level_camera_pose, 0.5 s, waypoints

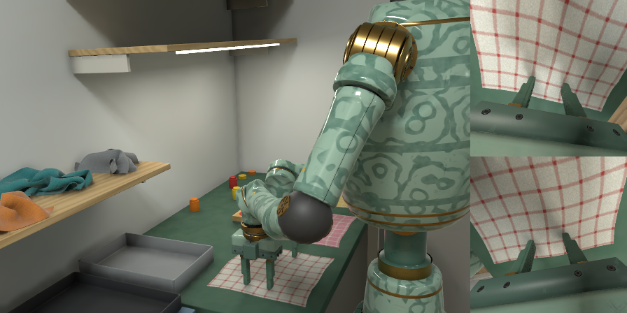R 103 558 1174, 0 100 0, -90 0 44, 51. L 26 562 1019, 0 100 0, 90 0 -44, 49. Base. Camera 579, -1 24 97, 100 5 0
R526640544500600500410500544051 L507640505500600500590500456049 B500500500

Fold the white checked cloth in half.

R526641543500600500411500545051 L507641505500600501591500457049
